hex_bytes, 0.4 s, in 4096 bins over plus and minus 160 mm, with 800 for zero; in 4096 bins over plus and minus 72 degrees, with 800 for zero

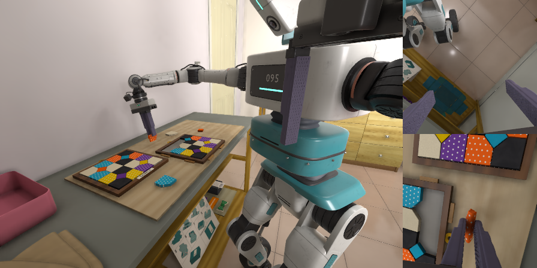R -260 302 849, 20 97 -11, -87 23 44, 15. L 154 99 184, 0 100 0, 38 0 -92, 128. Base. Camera 1180, -1 34 94, 100 4 0

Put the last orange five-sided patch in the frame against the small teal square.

5664C88D387D80580CE6D800800800800800800000800800800
